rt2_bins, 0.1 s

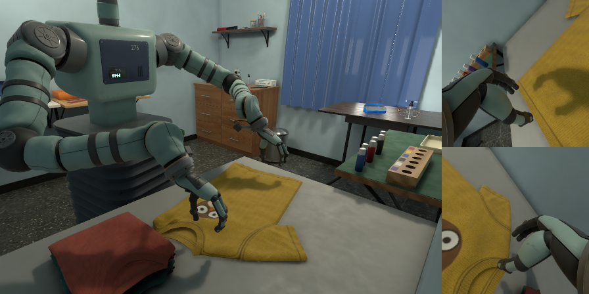R 555 -204 60, 5 0 -100, 100 0 5, 50, tips 13 8 104, 18 71 105, 3 71 105. L 551 180 61, 5 0 -100, -100 0 -5, 50, tips 13 -8 104, 18 -71 105, 4 -71 105. Base. Camera 827 -577 398, -50 79 -34, 84 54 0

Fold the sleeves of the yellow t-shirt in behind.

0 135 128 125 128 131 128 97 128 128 128 128 128 128 128 128 128 134 128 125 128 131 128 96 128 128 128 128 128 128 128 128 128 128 128 128
